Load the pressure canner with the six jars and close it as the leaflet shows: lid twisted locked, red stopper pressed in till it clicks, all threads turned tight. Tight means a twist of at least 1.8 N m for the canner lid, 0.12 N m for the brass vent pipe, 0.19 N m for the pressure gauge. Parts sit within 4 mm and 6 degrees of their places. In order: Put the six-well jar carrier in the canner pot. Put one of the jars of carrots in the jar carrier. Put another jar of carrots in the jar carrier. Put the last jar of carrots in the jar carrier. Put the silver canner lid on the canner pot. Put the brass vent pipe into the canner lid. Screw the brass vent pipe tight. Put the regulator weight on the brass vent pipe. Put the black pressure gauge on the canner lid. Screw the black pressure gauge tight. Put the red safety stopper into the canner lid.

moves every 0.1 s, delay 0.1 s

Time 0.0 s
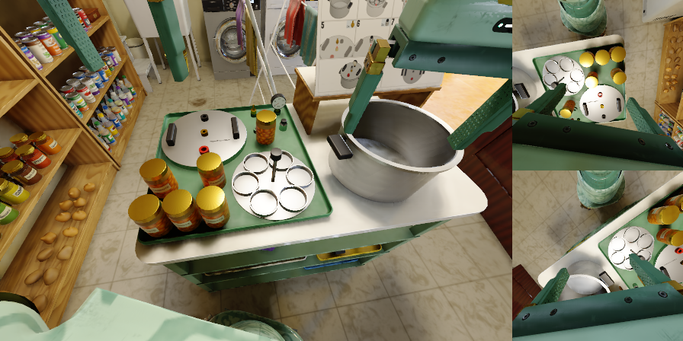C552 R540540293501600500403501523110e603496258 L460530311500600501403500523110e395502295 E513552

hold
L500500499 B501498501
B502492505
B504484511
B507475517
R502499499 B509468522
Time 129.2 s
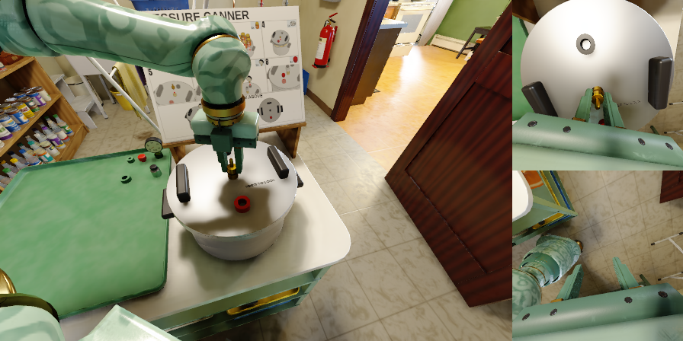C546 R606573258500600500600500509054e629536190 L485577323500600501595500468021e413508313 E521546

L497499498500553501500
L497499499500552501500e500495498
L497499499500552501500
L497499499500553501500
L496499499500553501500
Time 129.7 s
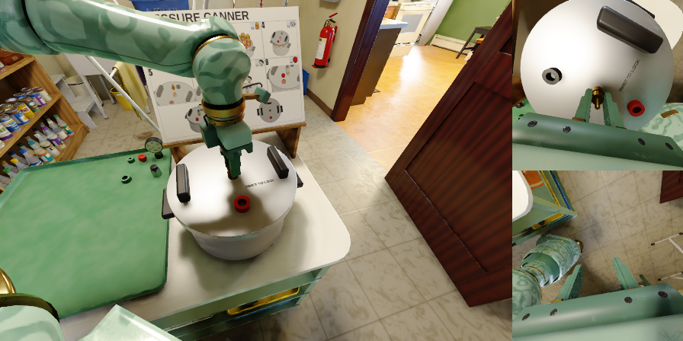C546 R606573258500600500600500509054e629536191 L485577323500600501528500404021e413507313 E521546

L496499499501553501500
L496499500501553501500e500496498
L496499500500552501500e501495498
L496499500501552501500e501496498
L496499501501552501500e500496498
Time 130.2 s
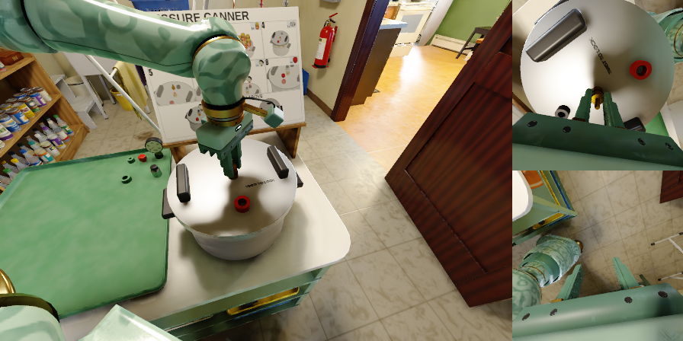C546 R606573258500600500600500509054e629536191 L485578322501600500438501422021e414506313 E521546

L497499501501553501500
L497499501501552501500
L497499501501552501500
L497499501501553501500
L497499501501553500500
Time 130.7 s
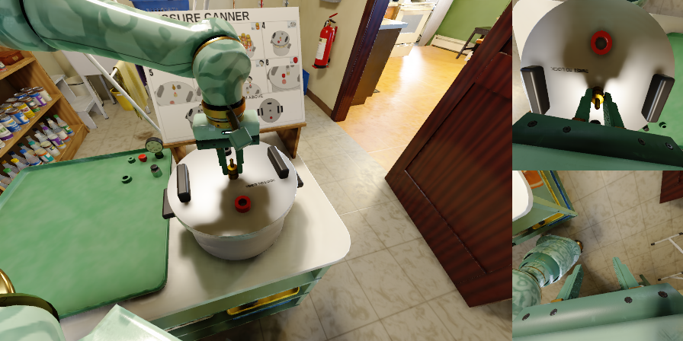C546 R606573258500600500600500509054e629536191 L485578322500600500400500507021e414506313 E521546

L498499501501552500500
L498499501501548501500e502495498
L498499501501529501500
L499499501501511500500
hold
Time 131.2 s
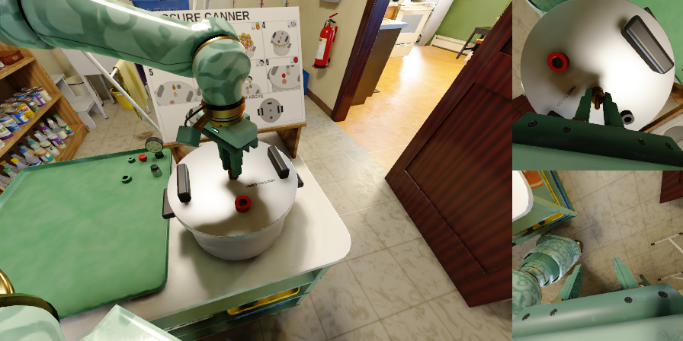C546 R606573258500600500600500509054e629536191 L484577322500600500430500572021e414505312 E521546

hold
L499499501500500500518
hold
hold
L499499500
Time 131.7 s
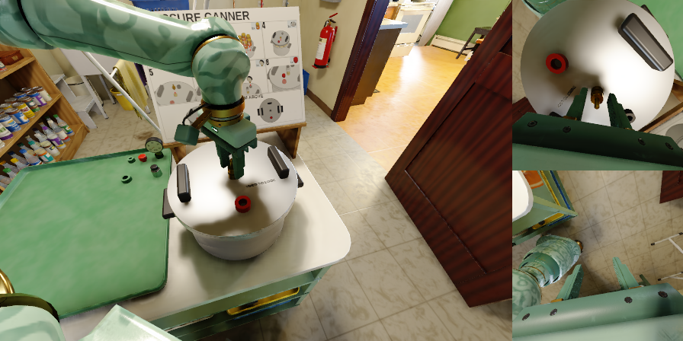C546 R606573258500600500600500509054e629536190 L484577323500600500431500572039e414505312 E521546

L499499499501495500500
L500499499501476500500
L500499500500457500500
L500500500500447500500
L500500500500446500500
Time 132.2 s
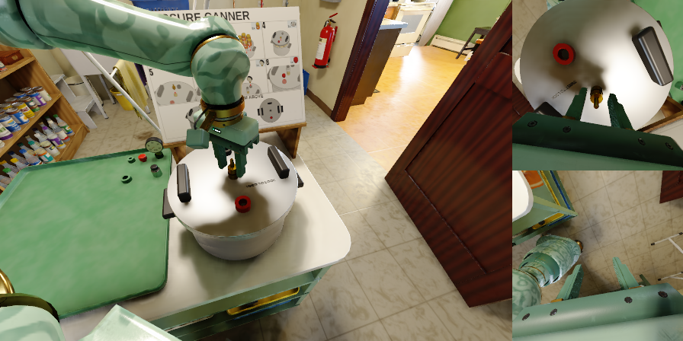C546 R606573258500600500600500509054e629536191 L484577323500600501407500536039e414506312 E521546

L500499499500445500500e501499500
L500499499500446500500
L500500499500446499500
L500500500500446499500
L499500500500445500500e499500500
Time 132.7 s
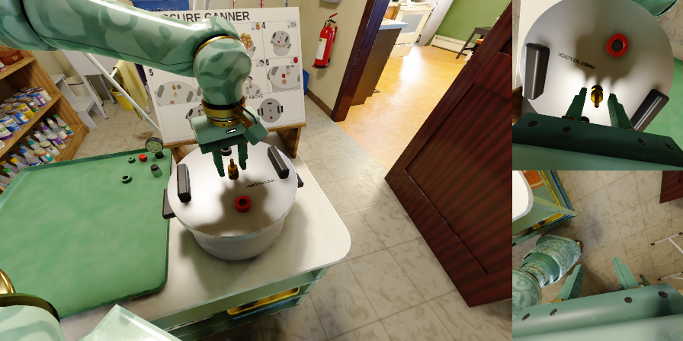C546 R606573258500600500600500509054e629536191 L484577323500600501420500441039e414507313 E521546

L499499500500445500500
L500499499500445500500
L500500499500445500500
L500500500500446500500
L500499500500446500500e500500500
